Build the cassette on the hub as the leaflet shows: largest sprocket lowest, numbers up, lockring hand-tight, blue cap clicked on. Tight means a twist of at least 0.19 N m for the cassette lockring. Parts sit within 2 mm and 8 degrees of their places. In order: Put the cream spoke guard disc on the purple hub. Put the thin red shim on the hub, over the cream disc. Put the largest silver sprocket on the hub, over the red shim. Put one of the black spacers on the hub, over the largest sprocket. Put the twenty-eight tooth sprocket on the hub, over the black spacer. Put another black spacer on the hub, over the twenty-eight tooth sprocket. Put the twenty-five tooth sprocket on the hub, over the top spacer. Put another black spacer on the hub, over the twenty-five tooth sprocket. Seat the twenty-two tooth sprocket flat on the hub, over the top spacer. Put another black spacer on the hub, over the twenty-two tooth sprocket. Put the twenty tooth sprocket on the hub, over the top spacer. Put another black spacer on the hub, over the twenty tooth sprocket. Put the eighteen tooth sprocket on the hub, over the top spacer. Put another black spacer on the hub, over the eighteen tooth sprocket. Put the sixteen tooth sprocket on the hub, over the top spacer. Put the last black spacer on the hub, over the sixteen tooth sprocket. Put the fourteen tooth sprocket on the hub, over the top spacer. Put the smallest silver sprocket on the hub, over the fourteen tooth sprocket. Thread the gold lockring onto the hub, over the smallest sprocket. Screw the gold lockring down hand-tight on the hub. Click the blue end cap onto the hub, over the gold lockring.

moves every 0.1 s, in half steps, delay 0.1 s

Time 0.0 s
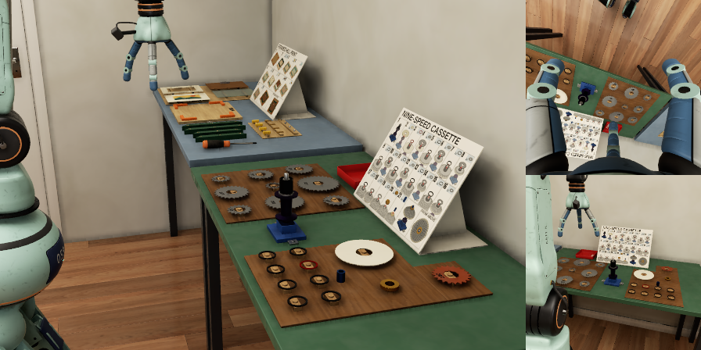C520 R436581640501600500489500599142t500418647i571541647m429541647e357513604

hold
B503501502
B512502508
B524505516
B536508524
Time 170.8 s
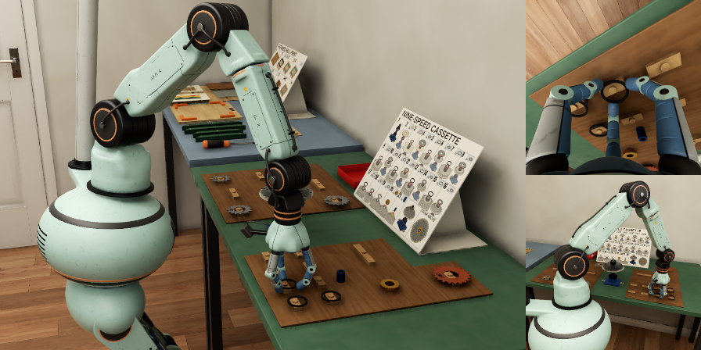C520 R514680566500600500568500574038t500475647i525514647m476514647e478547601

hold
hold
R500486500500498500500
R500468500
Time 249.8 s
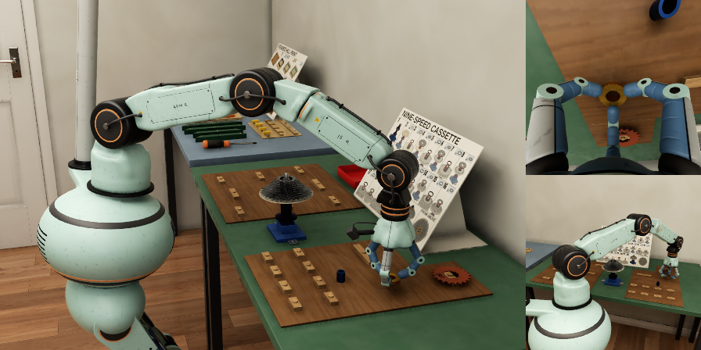C520 R570674566500600500535500594033t500474632i521512633m478512632e498578602

R472452542500466500500i494496496
R462458554500464500500
R457462561500464500500
R456466562502464501500
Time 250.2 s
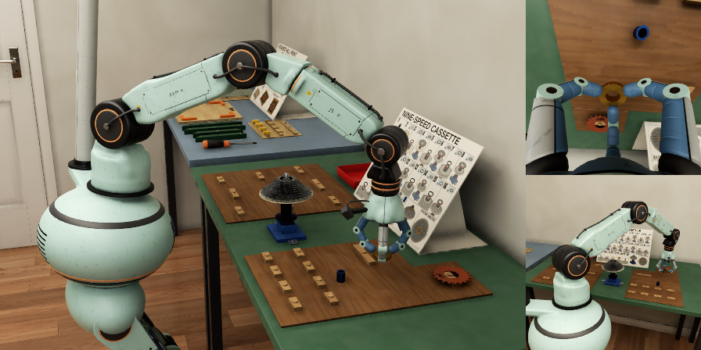C520 R564664575501600499510500599033t500474633i521512633m479512632e493560610

R455466564502464501500t500506497i492495495m508496496
R455466564502464501500i491495494m509495495
R456466562500464503500
R456466562500464503500
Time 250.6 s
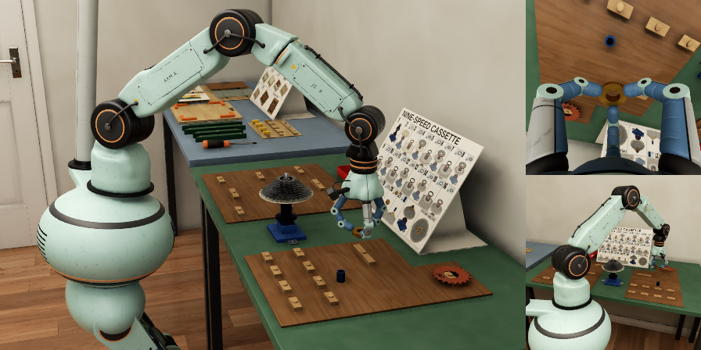C520 R554657589500600500483500598033t500474633i521512633m479512632e485547618

R456466562502464501500i491495495
R456466562502464501500
R456468562500464500500
R456468562500464500500
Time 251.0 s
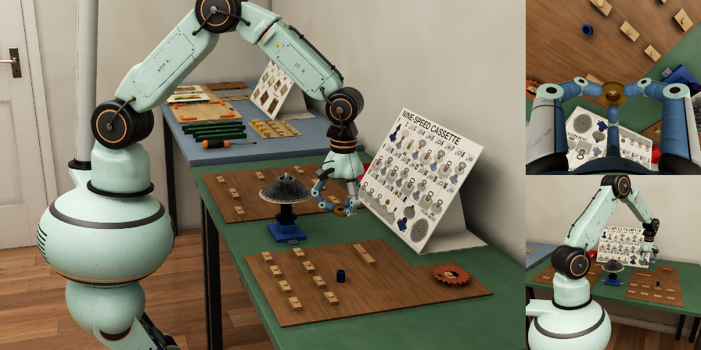C520 R544650603500600500457500590033t500474633i521512633m479512632e476536626

R456466562502464501500i492496496m507496496
R456466562502464501500t500505497i493496496m506497497
R456466562502464501500i492496496m507496496
R455466564500464503500t500506496i491495495m508495495
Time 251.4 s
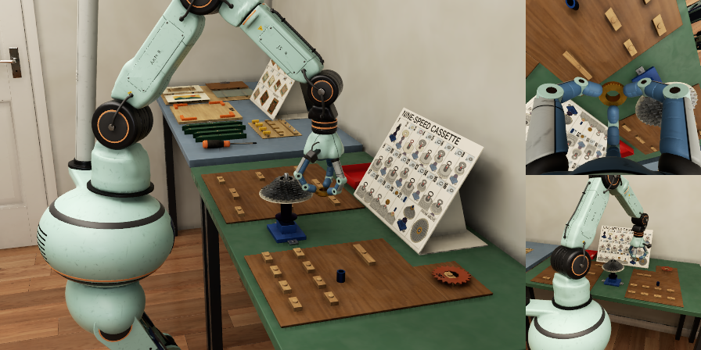C520 R535643616501600500434501575033t500474633i521512633m479512632e465527634

R456468562500466503500
R458474559502464501500t500505497i492496496m507496496
R459482555502464501500t500506497i491495495m508495496
R464490548502464501500i492496496m507496496
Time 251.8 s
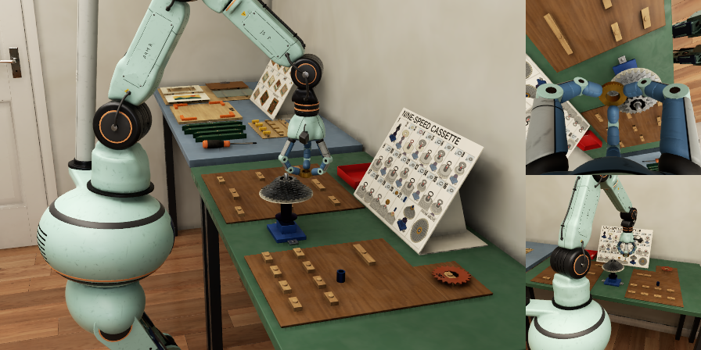C520 R525636630500600500416500554033t500474632i521512633m479512632e455522639

R468496544502464501500t500505498i493496497m506496497
R472500539502466501500t500504498i494497497
R476504534500468500500
R480514525500476500500
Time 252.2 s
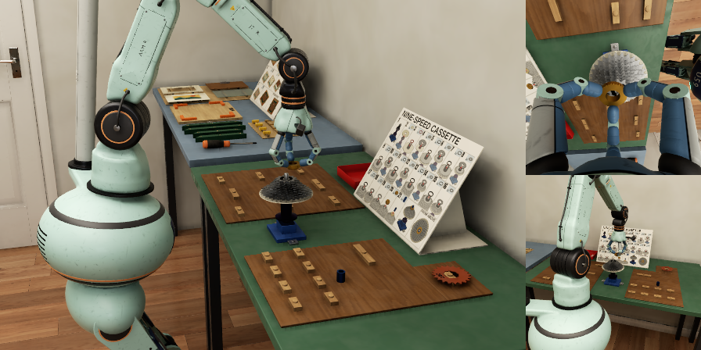C520 R518636639500600500405500530033t500474632i521512633m479512632e450520641

R486526517502486501500
R493532509
R498534503
R500522500
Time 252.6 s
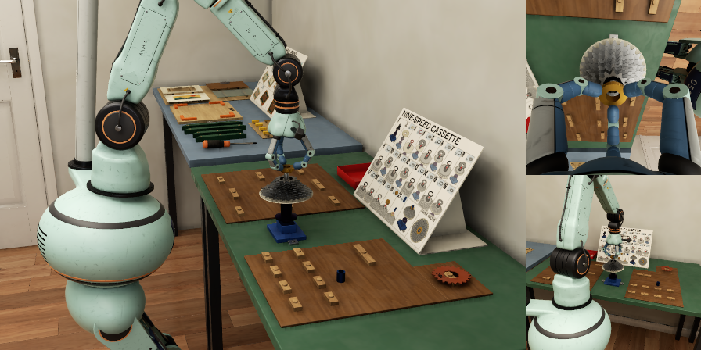C520 R516641642499600500402499521033t500474632i521512633m479512632e453521642

hold
hold
hold
R500502500
R500506500
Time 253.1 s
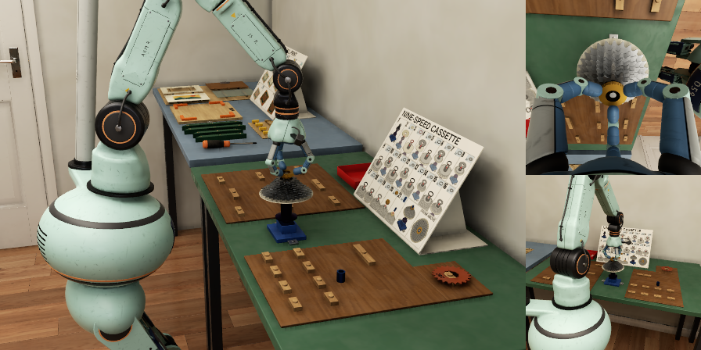C520 R516643642500600500402499522033t500474632i521512633m479512632e453521642

R500506500
R500506500
hold
Rt500505497i493496496m507496496
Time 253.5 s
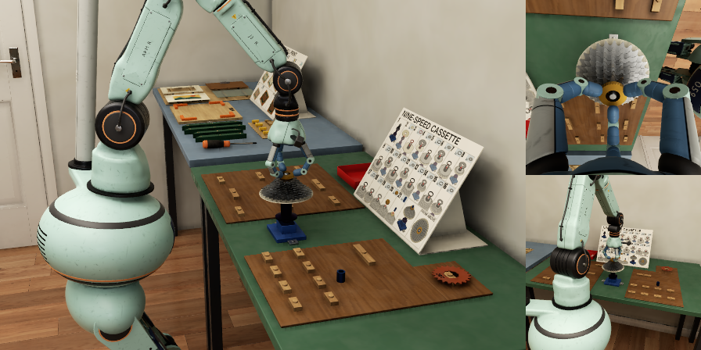C520 R516644642499600500402499522033t500474632i521512633m479512632e454522642

Rt500506497i492496496
Ri491495495m508495495
R503502500500508500500
R503502500500546500500
R501502498500586500500
R501502498500606500500
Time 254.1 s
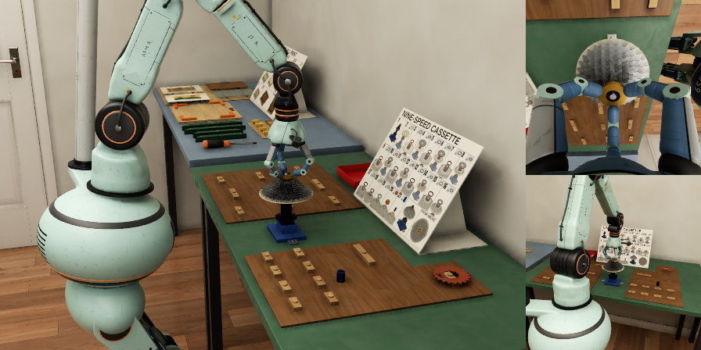C520 R516644642499600500410499543033t500475632i521512633m479512632e454522642

R503502500499612502500
R503502500499614502500
R501502498499612502500
R501502498499612502500
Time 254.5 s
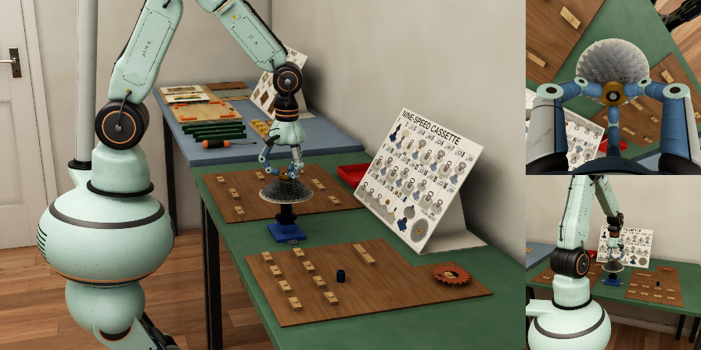C520 R516644642499600501471499596033t500475632i521512633m479512632e454522642

R501502498499614502500
R501502498499612502500
R501502498499610502500
R501502498499612502500
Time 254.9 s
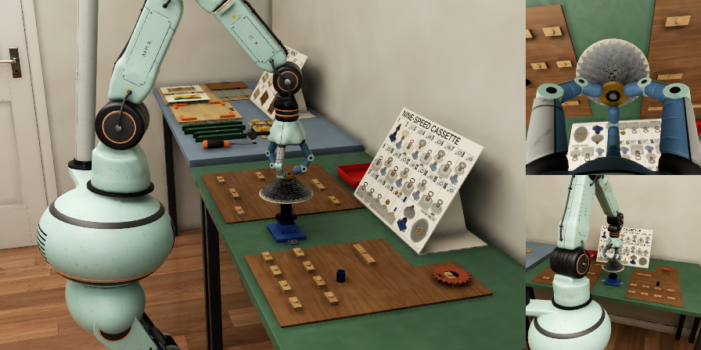C520 R516644643499600501551500586033t500475632i521512633m479512632e454522642

R501502498499612502500
R502502497499612502500
R500502497499614502500
R500502497497614500500
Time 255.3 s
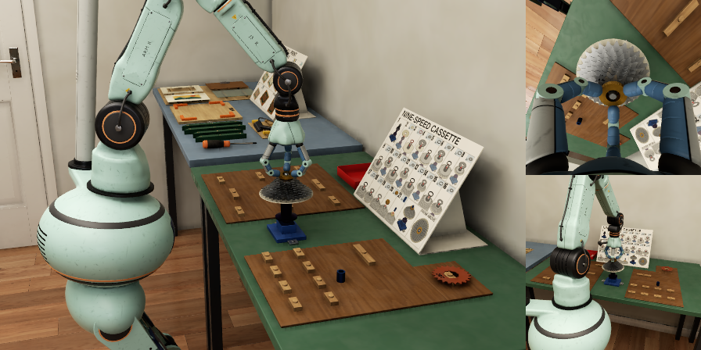C520 R516644643499600501598500520033t500474632i522511633m479512632e454522642

R500502497499612502500
R500502497499612502500
R500502497499612502500
R500502497499612502500
